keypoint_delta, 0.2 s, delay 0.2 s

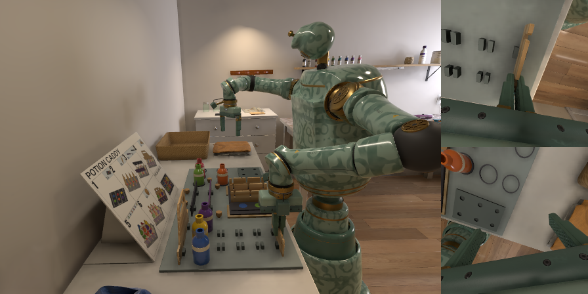R 40 291 1185, 0 100 0, -58 0 81, 110. L 154 446 610, 0 100 0, 100 0 0, 4. Base. Camera 496, -1 30 95, 100 3 0

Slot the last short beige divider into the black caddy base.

R500500500 L496468514495499503504499498 B500500500
